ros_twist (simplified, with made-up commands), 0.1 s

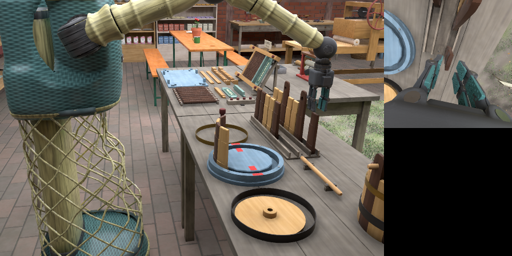R 988 -269 220, 0 0 -100, 100 8 0, 34. Base. Camera 329 -1619 666, 10 93 -36, 99 -11 1

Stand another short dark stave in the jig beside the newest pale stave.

twist: {linear: {x: 0.001, y: 0.002, z: -0.091}, angular: {x: 0.00, y: 0.00, z: 0.00}}
gripper: {position: 0.034}
cmd_vel: {linear: {x: 0.000, y: 0.000}, angular: {z: 0.00}}
